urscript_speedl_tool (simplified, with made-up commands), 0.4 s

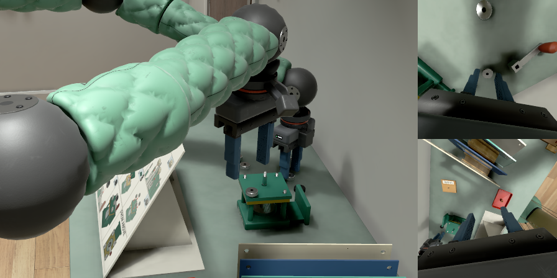R 73 533 939, 0 100 0, -72 0 -70, 58. L 208 817 1411, 0 100 -1, 65 1 76, 34. Camera 845, 1 46 89, 100 -2 0

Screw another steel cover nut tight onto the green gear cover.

right: speedl(in_tool([0.000, 0.000, 0.000, 0.00, 0.00, 0.00]), a=5)
right: rq_move(119)
left: speedl(in_tool([0.001, -0.002, 0.022, 0.00, 0.00, 0.00]), a=5)
left: rq_move(175)
